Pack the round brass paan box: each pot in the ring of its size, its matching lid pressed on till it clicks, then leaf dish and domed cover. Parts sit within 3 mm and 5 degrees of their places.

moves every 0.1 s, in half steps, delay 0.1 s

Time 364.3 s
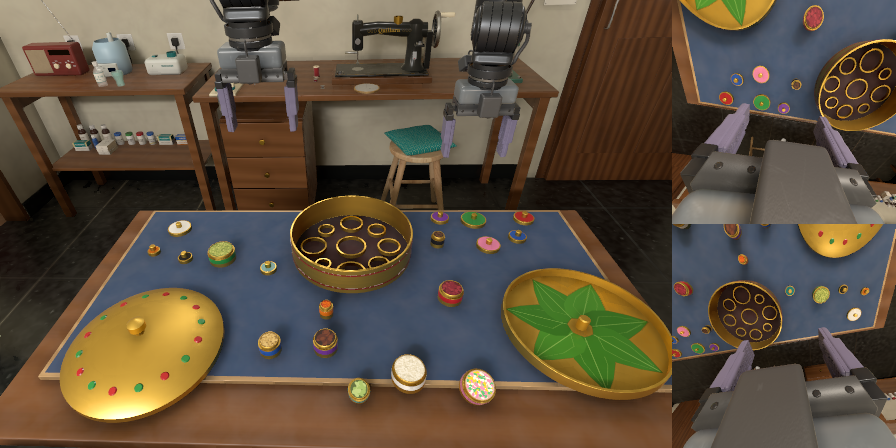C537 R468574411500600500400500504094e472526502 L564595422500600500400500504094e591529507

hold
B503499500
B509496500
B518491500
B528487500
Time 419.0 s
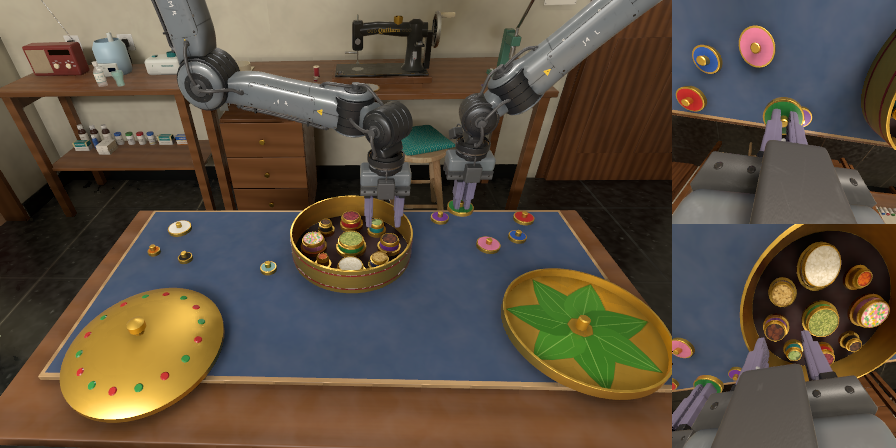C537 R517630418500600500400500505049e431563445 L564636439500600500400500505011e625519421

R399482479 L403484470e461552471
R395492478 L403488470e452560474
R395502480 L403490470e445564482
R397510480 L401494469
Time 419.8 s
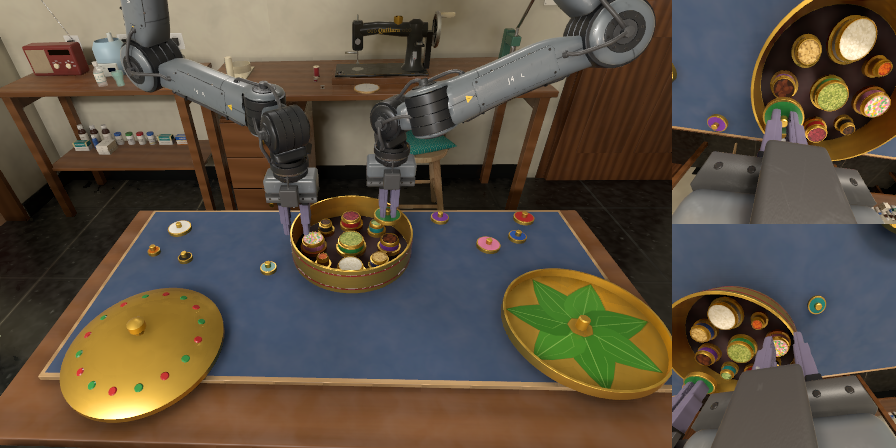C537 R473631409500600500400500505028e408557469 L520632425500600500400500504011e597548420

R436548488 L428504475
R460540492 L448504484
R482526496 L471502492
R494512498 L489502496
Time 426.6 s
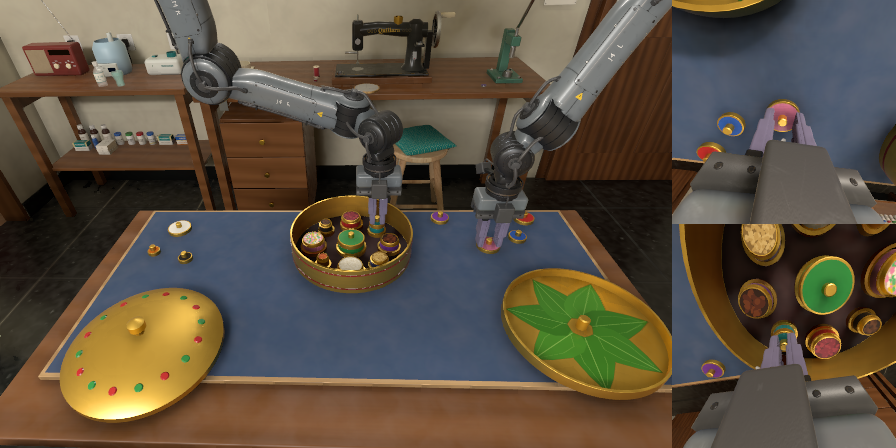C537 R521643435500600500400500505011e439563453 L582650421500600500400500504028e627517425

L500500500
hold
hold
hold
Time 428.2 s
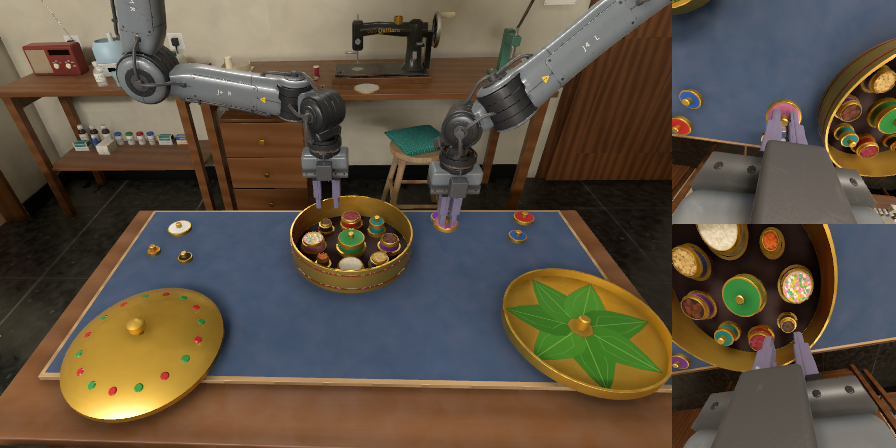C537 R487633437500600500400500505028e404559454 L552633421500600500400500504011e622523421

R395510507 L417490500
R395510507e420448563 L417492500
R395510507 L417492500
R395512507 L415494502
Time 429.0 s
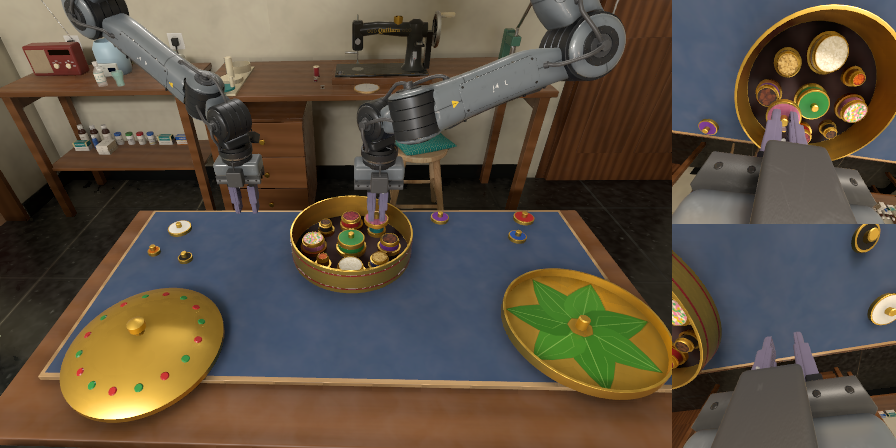C537 R440637441500600500400500505028e375533480 L514630422500600500400500504011e593551421

R394510505 L415502500e412550545
R397512508 L418502503e416540557
R401512509 L420504504e423528536
R411510505 L428506500e433516508
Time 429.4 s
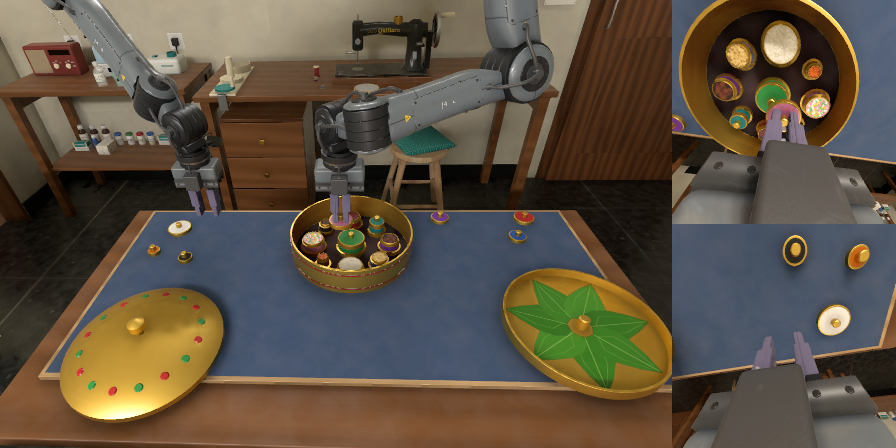C537 R417640443500600500400500505028e365521479 L496631422500600501400500504011e574561431

R421508502 L437506497
R435508504 L456506499
R449506505 L470506502
R471504503 L485504499
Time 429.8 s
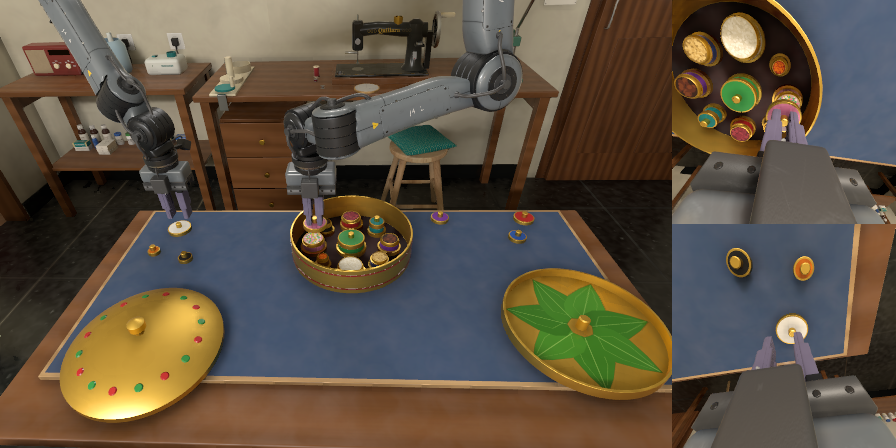C537 R402641443500600500400500505028e359514475 L485633422500600500400500504011e564562429

hold
hold
hold
hold
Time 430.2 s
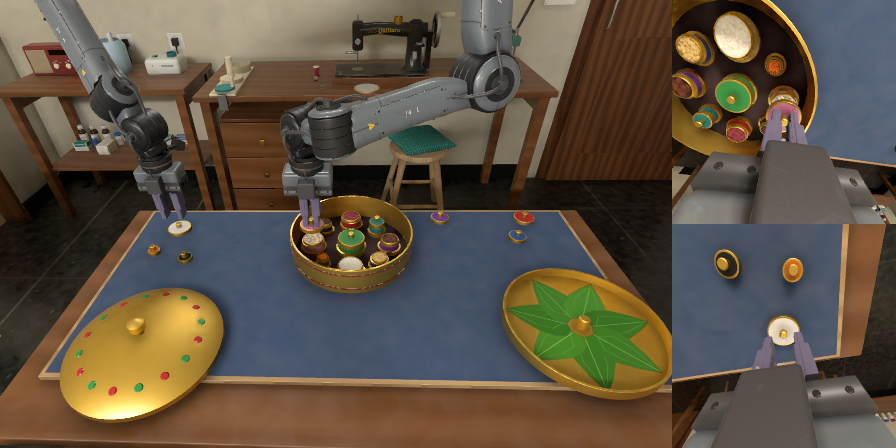C537 R401641443500600500400500505028e358513475 L484633422500600500400500504011e564562428

hold
R500504500 L499516502
R502510501 L499532504
R502514501 L499532502
R501516503 L502524501
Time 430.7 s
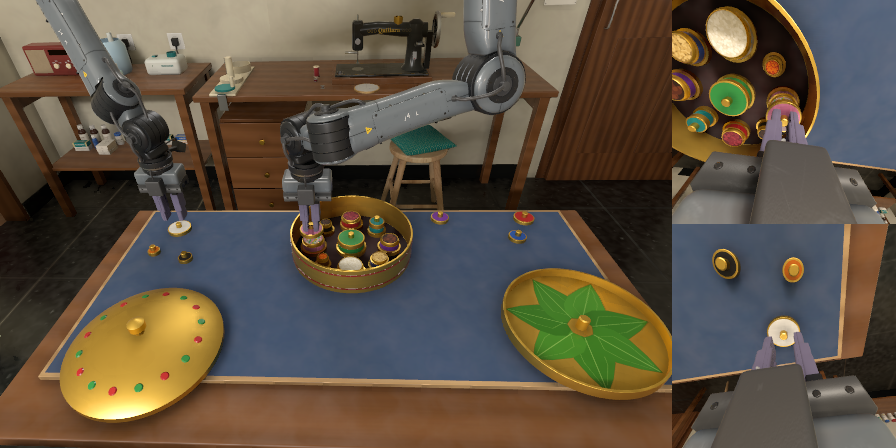C537 R401643443500600500400500505028e359515476 L484638422500600500400500504011e565561422

R501518503 L502518501500500500500
R502518501 L500514500
R500514500 L498512499
R497512501 L500512500
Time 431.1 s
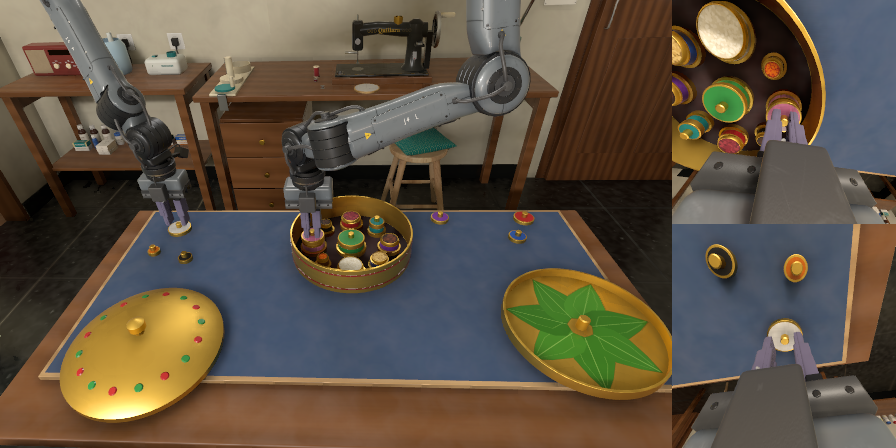C537 R402647444500600500400500505028e362518476 L484642422500600500400500504011e565560419

R499512502 L500514500
R500510500 L500516500e496496482
R498508499 L500522500
R498504499 L500526500
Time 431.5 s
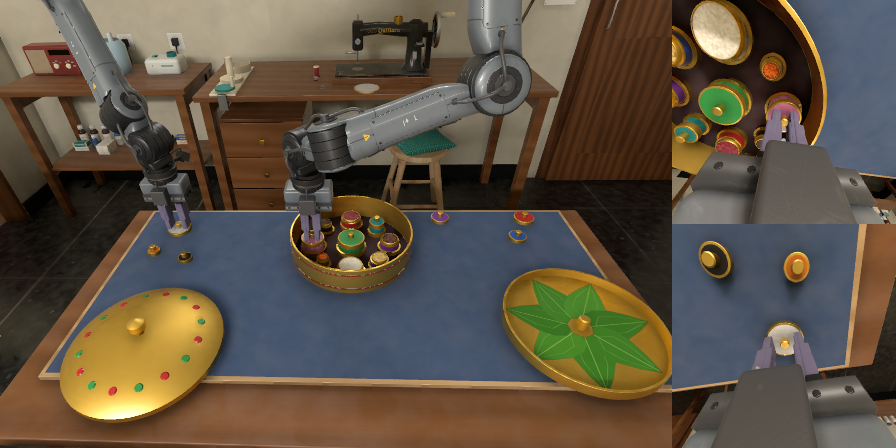C537 R402649444500600500400500505028e363520477 L484643422500600500400500505011e564560417

hold
hold
L500514500
R496498501500500500472 L500502500500500500512
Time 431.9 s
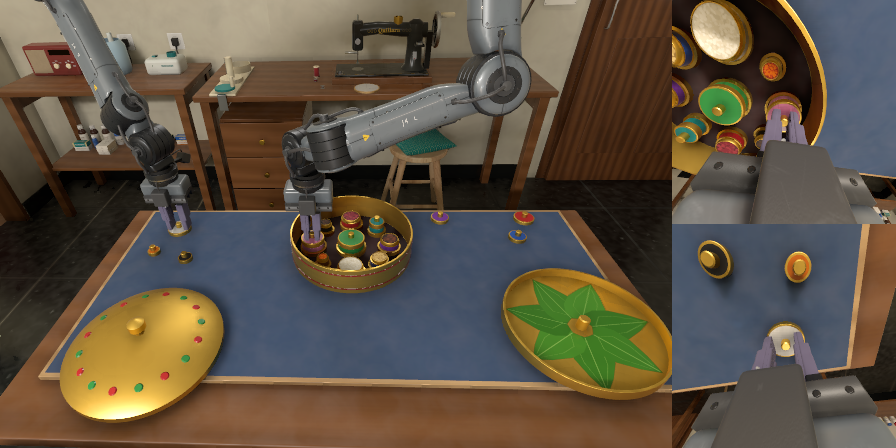C537 R402650444500600500400500505028e363520477 L484643422500600500400500505011e564560418

L500500500
hold
hold
L500500500
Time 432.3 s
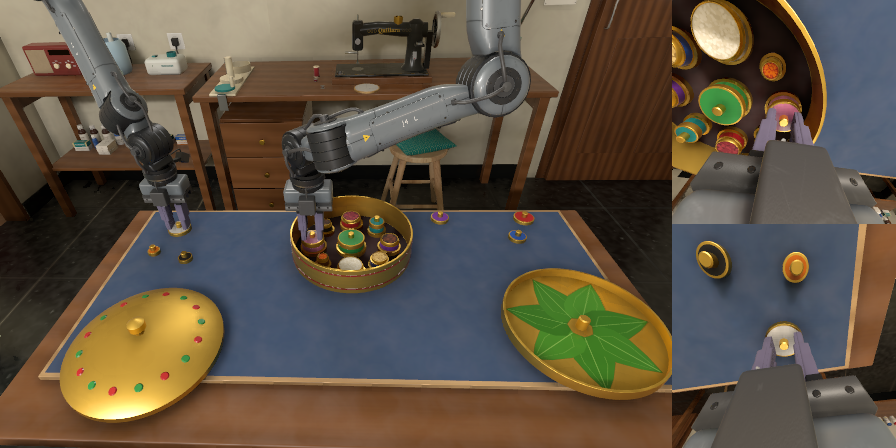C537 R401649444500600500400500505021e363520477 L484643422500600500400500505023e564560418

hold
hold
hold
R503498499 L500496500
R505486498 L502482501
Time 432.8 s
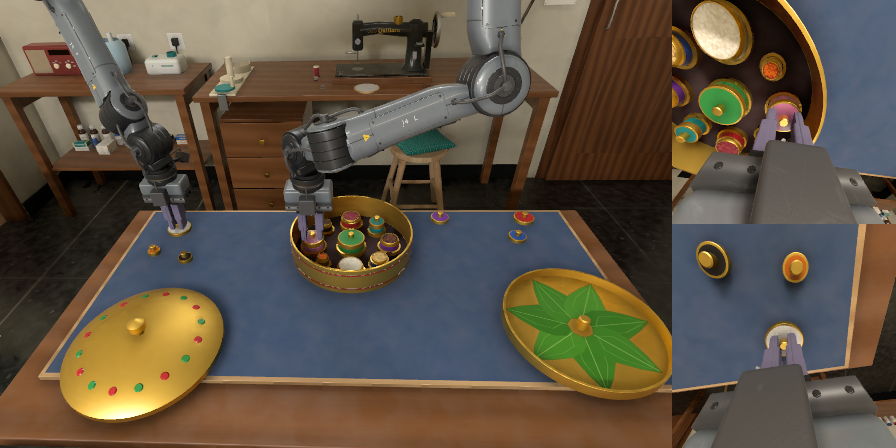C537 R402649444500600500400500505011e363520477 L484642422500600500400500505023e564560418

R513472494 L506466502
R533462486 L522452504
R555458477 L545448503500500500505
R576462470 L578462502
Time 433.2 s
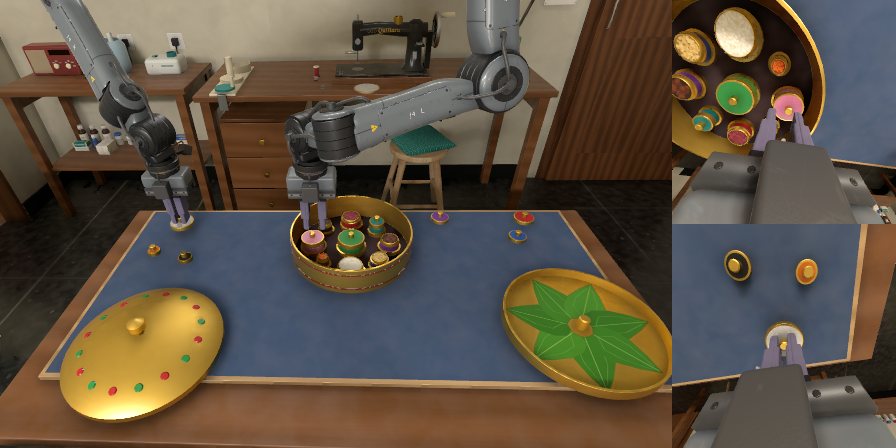C537 R409641441500600500400500505011e362518477 L489632422499600500400499505023e569561429

R587468465 L599478503
R591476460 L609492503
R591482460 L609502503
R592484461 L607508502
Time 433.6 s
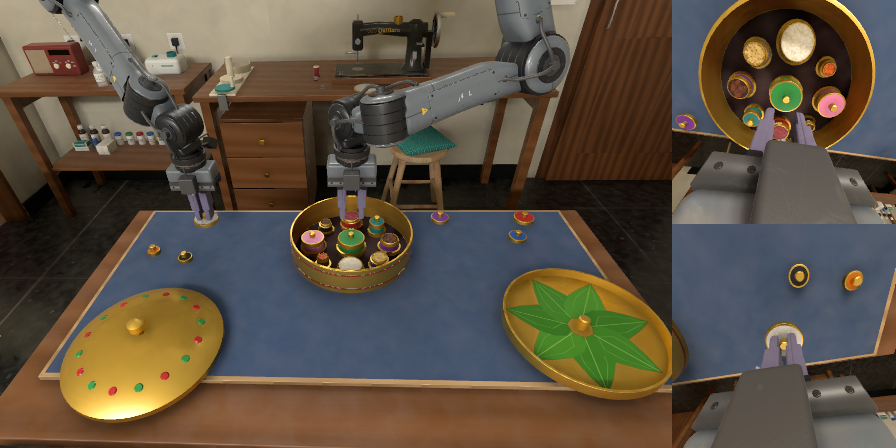C537 R428635432500600500400500505011e371529478 L512630423500600500400500505028e592553429

R592486461 L609510505
R592490461 L609510505e596414462
R592492461 L609512505e585414475
R591492460 L607514504e574418494
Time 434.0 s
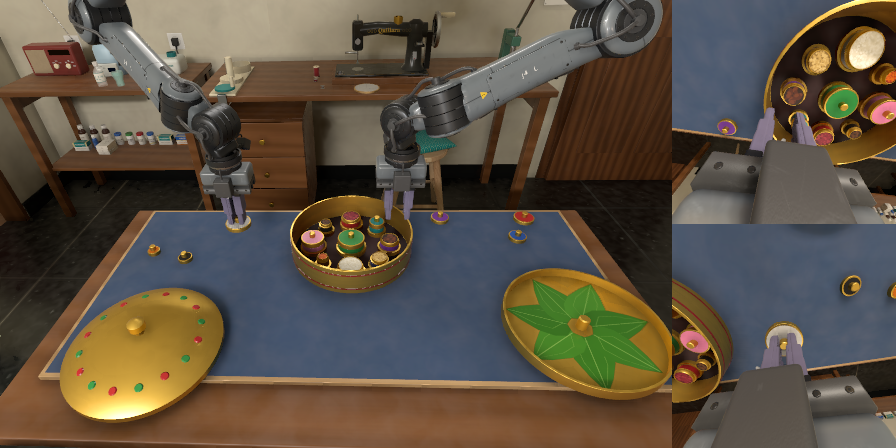C537 R449633423500600500400500505011e384543475 L536632424500600500400500505028e613535421

R590494462 L606514506e564422510
R592494463 L604514505e553428517
R592496461 L605516503e544434520
R592498461 L607516502e538438520
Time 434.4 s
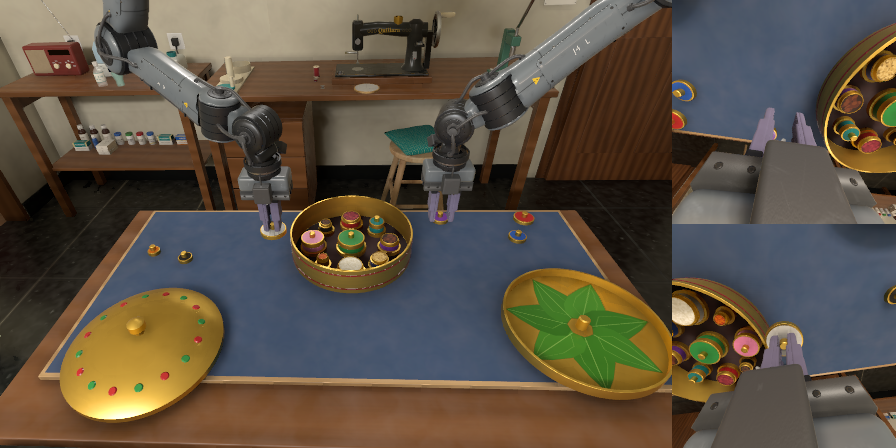C537 R469632415500600500400500505011e398555464 L560635425500600500400500505028e626519424

R592498463 L609516505e532442518
R592498463 L606516506
R590500462 L603516503
R585502462 L594514504
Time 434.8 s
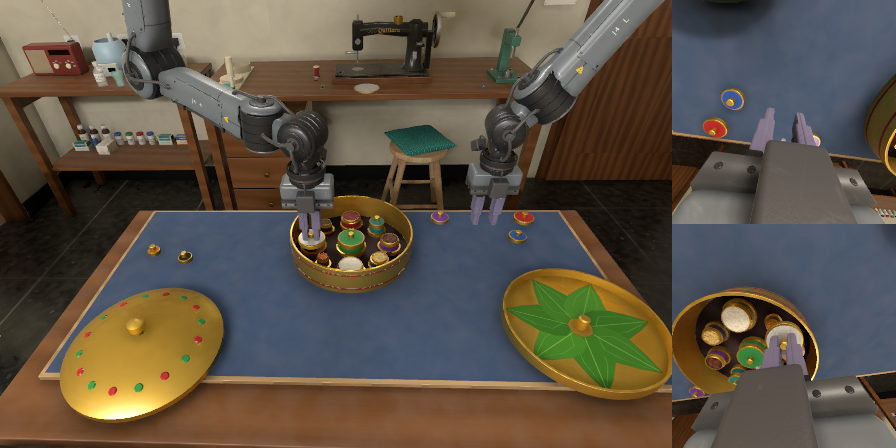C537 R490632406500600500400500505011e414562452 L584639426500600500400500505028e632507428

R577502468 L581512505
R557502476 L566510504
R538502484 L552508502
R518502491 L530506500
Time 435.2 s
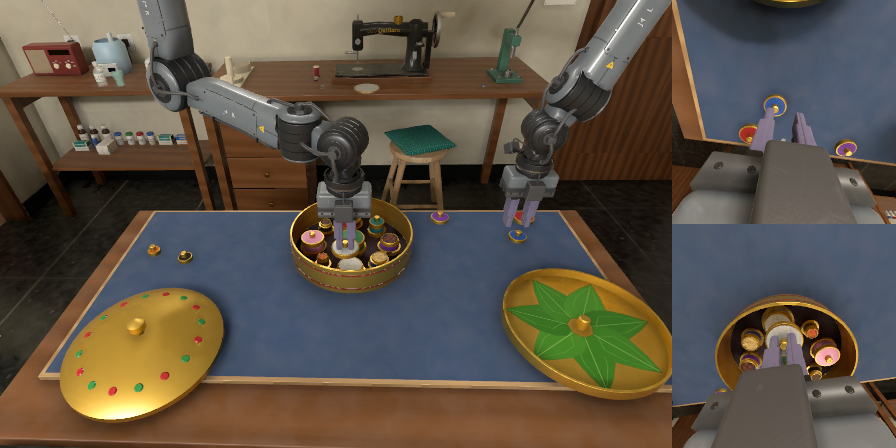C537 R503632400500600500400500505011e426564445 L600641427500600500400500505028e634502430

L508502501
hold
hold
R500520500 L500504500
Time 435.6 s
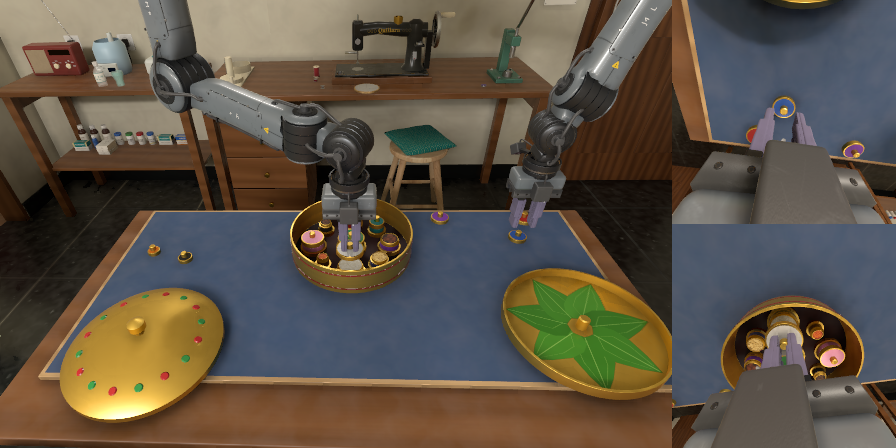C537 R504632400500600500400500505011e427564444 L601642427500600500400500505028e634502430

R499538502 L500510500
R499536502 L497514501
R500526500 L497516501
R500518500 L499516502
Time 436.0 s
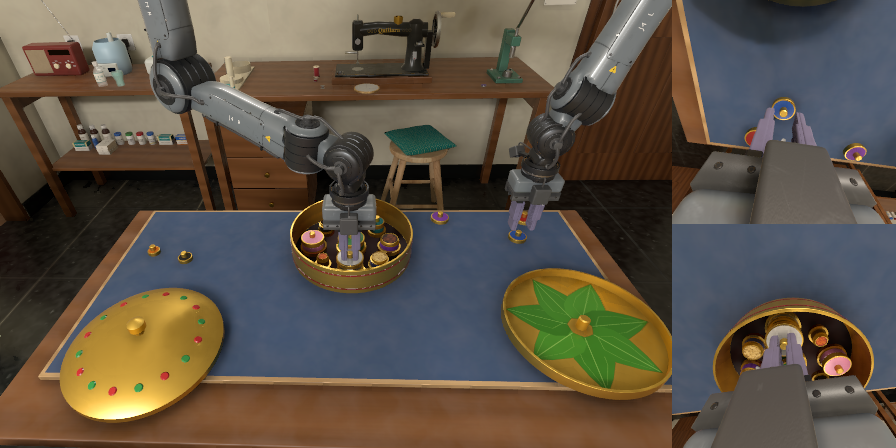C537 R504640400500600500400500505011e427564443 L601644427500600500400500505028e633505429

R500514500 L500516500
R500512500 L500516500
R500512500 L498514499
R500514500 L500512500
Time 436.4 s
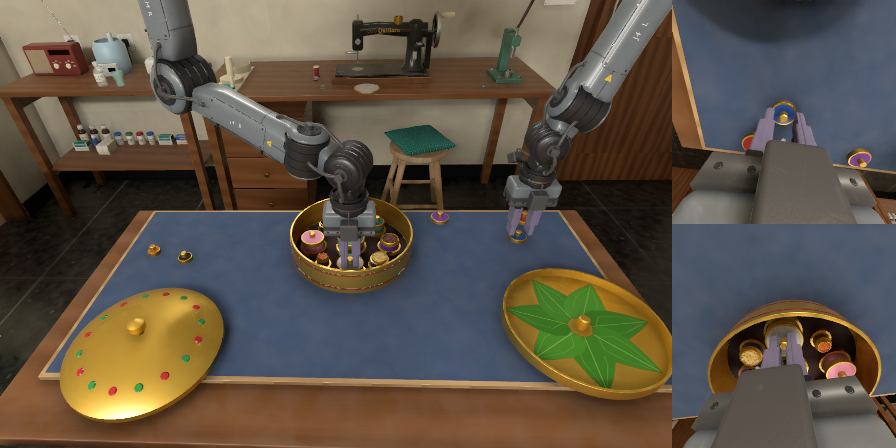C537 R504642400500600500400500505011e428564442 L600648427500600500400500505028e632508429

R500520500 L502510501
R500524500 L500506500
R500528500 L501504498
R499528502
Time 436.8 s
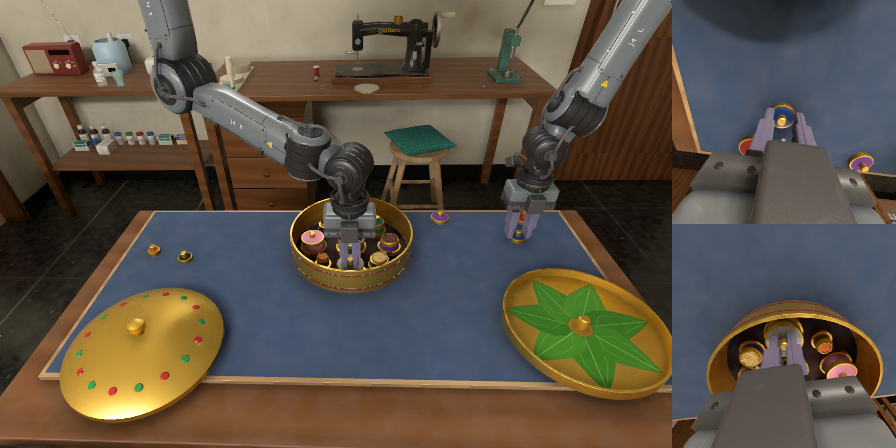C537 R504643400500600500400500505011e428563442 L600650427500600500400500505028e631509429

R499526502
R497514501
R497504501500500500511 L504500499500500500472
R499500502
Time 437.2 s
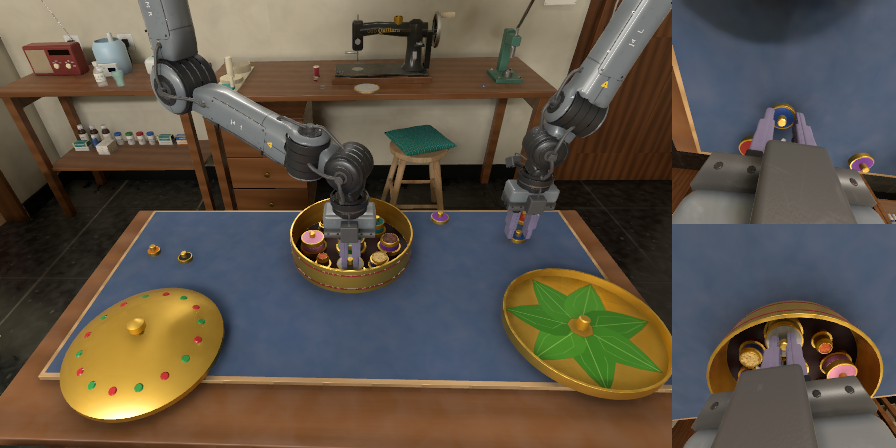C537 R504643400500600500400500505011e428564442 L600650427500600500400500505028e631509429

hold
hold
R498500499
hold
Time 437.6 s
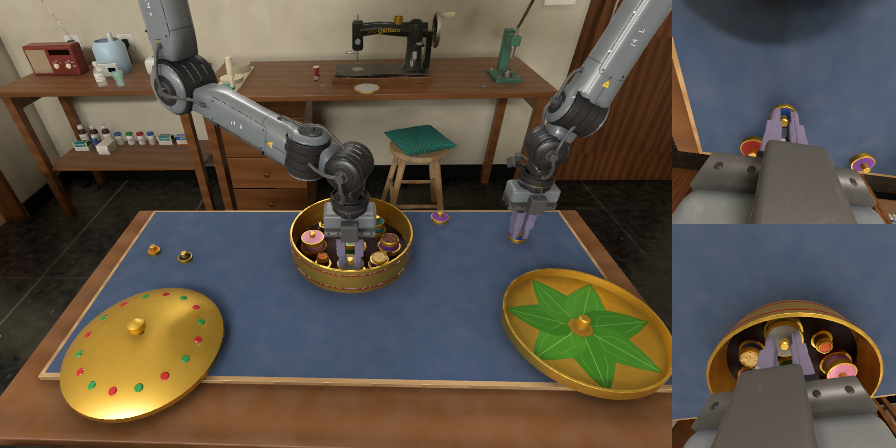C537 R504643400500600500400500505022e428564442 L600650427500600500400500505011e631509429

R500498500 L500498500
R500484500 L498488499
R500470500 L492474499
R491466501 L477464494
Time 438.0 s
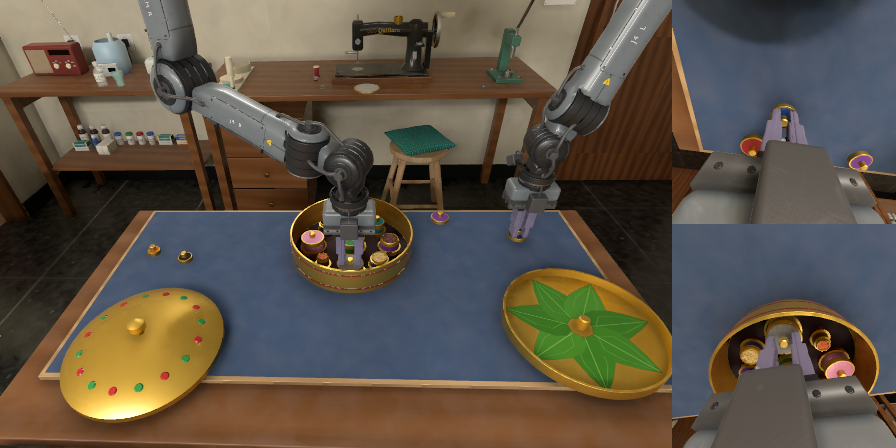C537 R504639400500600500400500505022e427564443 L600647427500600500400500505011e632507429

R477468505500500500506 L460460488
R451478508 L438462484
R426486512 L426466482
R409494517 L418474479
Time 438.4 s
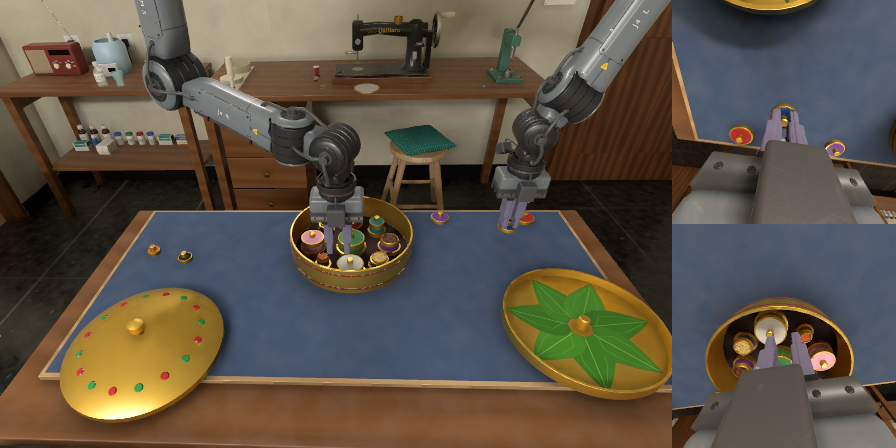C537 R494634402500600500400500505028e419563450 L587638424500600500400500505011e633505429

R403500516 L419480478e486528478
R400504518 L417484477e482534472
R400504518 L417486477
R400506518 L416488479
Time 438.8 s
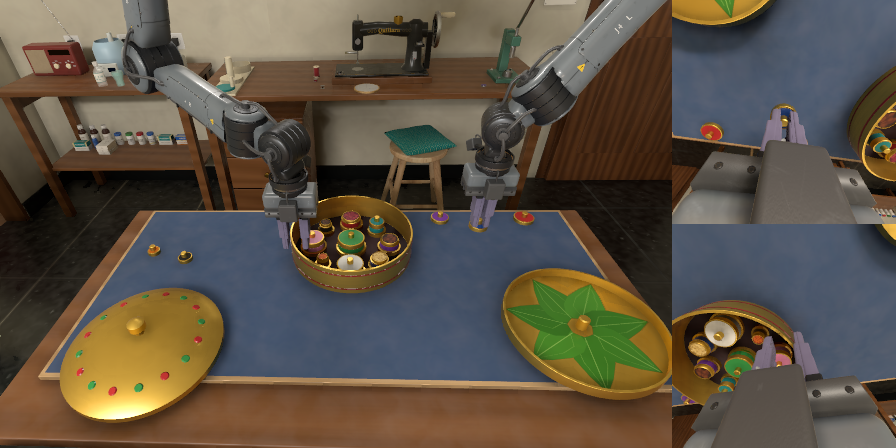C537 R472634406500600500400500505028e405557463 L569634418500600500400500505011e629512423

R401508516e457470555 L416492479
R401510516 L415494476
R399512515 L415496476
R402512518 L416496479
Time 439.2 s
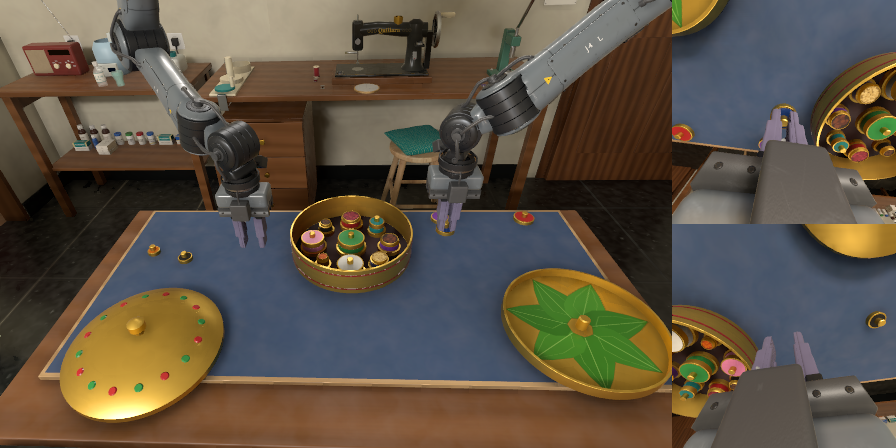C537 R449636410500600500400500505028e398550476 L550632414500600500400500505011e620525417

R402512518 L417498477
R401514516e478472532 L417500477e432562465
R403514516 L417500477e427558466
R408514514 L425502478e431550473
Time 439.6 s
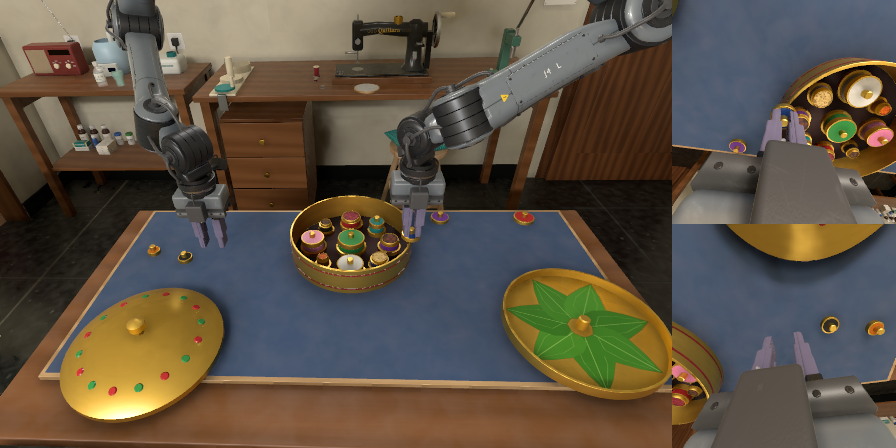C537 R428639413500600500400500505028e394544484 L531632408500600500400500505011e606538410

R421514514 L436504484e436542482
R440510513 L453504488e452530487
R459506509 L469502493e467518492
R480504503 L486502497
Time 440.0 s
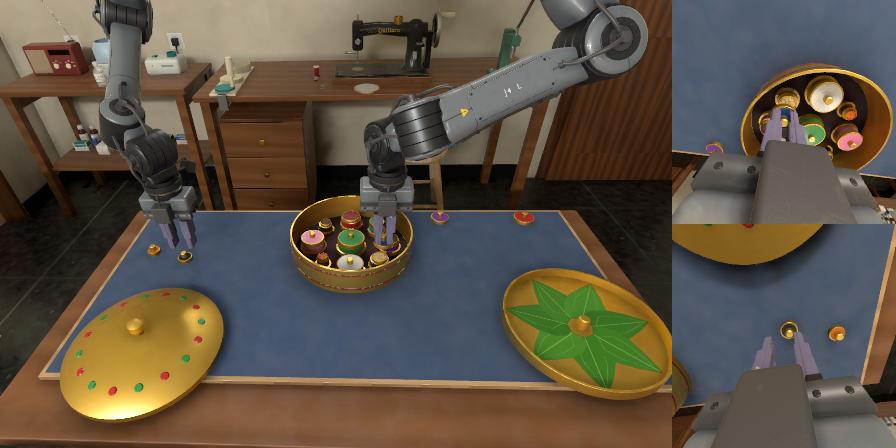C537 R413641416500600500400500505028e389540486 L520633406500600500400500505011e595545407

L496502499
hold
hold
R500504500 L500516500
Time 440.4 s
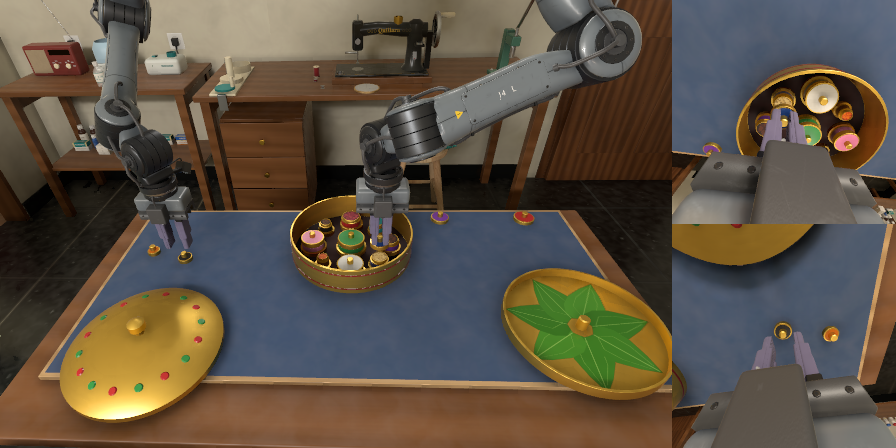C537 R413641416500600500400500505028e389540486 L519633405500600500400500505011e595546407

R502510501 L502532501
R502514501 L502532501
R502516501 L500524500
R503518499 L500518500
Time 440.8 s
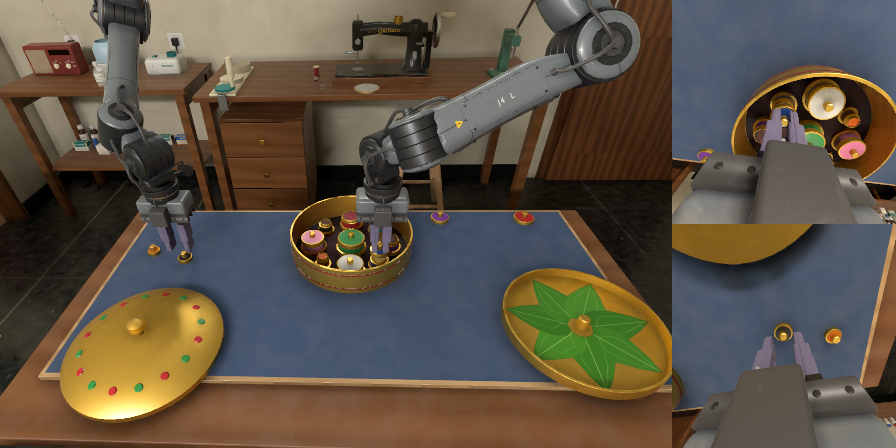C537 R413644416500600500400500505028e389541485 L520640405500600500400500505011e594546408

R502516501 L500514500
R500514500 L500512500
R500514500 L500512500
R500512500 L500514500
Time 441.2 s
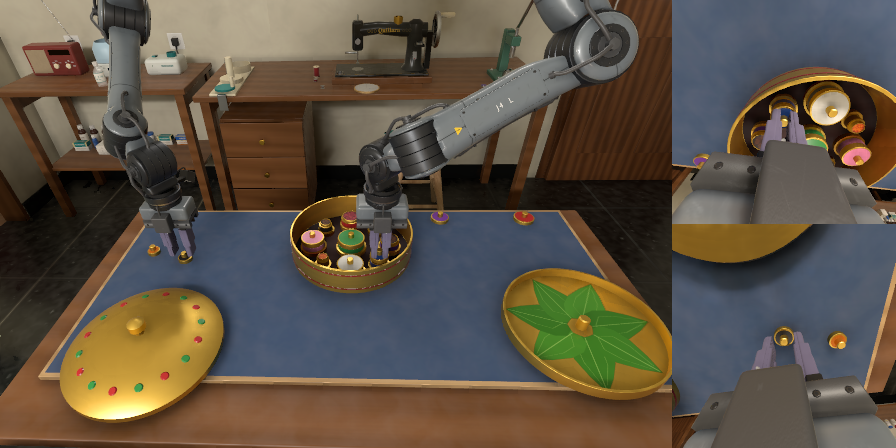C537 R413648416500600500400500505028e389542484 L519642405500600500400500505011e594546408

R502510501 L500516500
R500508500 L500522500
R498504499 L500526500
L500528500
